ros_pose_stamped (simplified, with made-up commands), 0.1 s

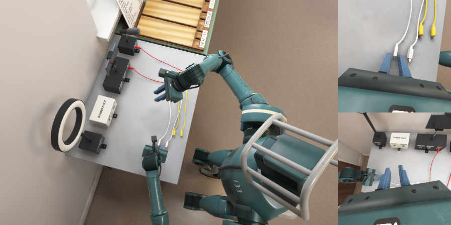R 474 -218 1110, 58 21 -78, 34 -94 0, 22. L 432 -68 815, -2 -51 -86, -100 3 0, 21. Base. Camera 381 148 1985, 3 -33 -94, -97 -24 5
right_pose: {position: {x: 0.4740, y: -0.2182, z: 1.1100}, orientation: {x: -0.931, y: -0.160, z: -0.324, w: 0.056}}
right_gripper: {position: 0.0225}
left_pose: {position: {x: 0.4316, y: -0.0684, z: 0.8154}, orientation: {x: 0.670, y: -0.692, z: 0.186, w: 0.191}}
left_gripper: {position: 0.0210}
base: {forward: 0.0000, left: 0.0000, turn_left: 0.000}

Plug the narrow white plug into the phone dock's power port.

right_pose: {position: {x: 0.4745, y: -0.2184, z: 1.1099}, orientation: {x: -0.931, y: -0.160, z: -0.323, w: 0.056}}
left_pose: {position: {x: 0.4316, y: -0.0684, z: 0.8134}, orientation: {x: 0.670, y: -0.692, z: 0.186, w: 0.191}}
left_gripper: {position: 0.0000}
